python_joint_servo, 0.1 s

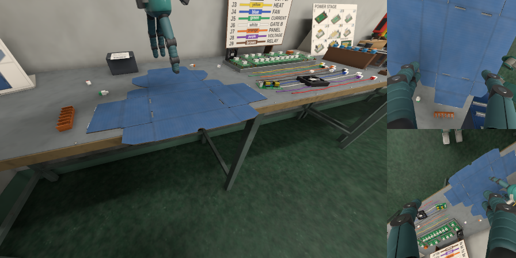R joints 115 58 -69 87 110 -103 -26, 485 -139 1164, 3 5 -100, 9 99 5, 120, tips 0 -69 147, 12 69 148, -12 69 148. L joints 78 35 -42 76 64 -103 80, 574 124 930, 8 -2 -100, -83 -55 -5, 120, tips 0 69 147, 12 -69 148, -12 -69 148. Torso joints 467. Base. Head 6 42. Camera 190 9 1022, 74 8 -67, 10 -99 0
right.servo_j([2.014, 1.007, -1.196, 1.521, 1.920, -1.798, -0.448])
right.gripper.move(0.120)
right.move_thumb(0.000, -0.069, 0.147)
right.move_index(0.012, 0.069, 0.148)
right.move_middle(-0.012, 0.069, 0.148)
left.servo_j([1.364, 0.602, -0.740, 1.321, 1.120, -1.797, 1.402])
left.gripper.move(0.120)
left.move_thumb(0.000, 0.069, 0.147)
left.move_index(0.012, -0.069, 0.148)
left.move_middle(-0.012, -0.069, 0.148)
torso.move(0.467)
base.move(0.000, 0.000, 0.000)
head.move(0.104, 0.734)

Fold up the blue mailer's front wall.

right.servo_j([1.984, 1.023, -1.212, 1.623, 1.908, -1.695, -0.319])
right.gripper.move(0.122)
right.move_thumb(0.000, -0.069, 0.146)
right.move_index(0.012, 0.068, 0.147)
right.move_middle(-0.012, 0.068, 0.147)
left.servo_j([1.355, 0.600, -0.744, 1.321, 1.115, -1.788, 1.401])
left.gripper.move(0.121)
left.move_thumb(0.000, 0.069, 0.146)
left.move_index(0.012, -0.068, 0.147)
left.move_middle(-0.012, -0.068, 0.147)
head.move(0.104, 0.732)
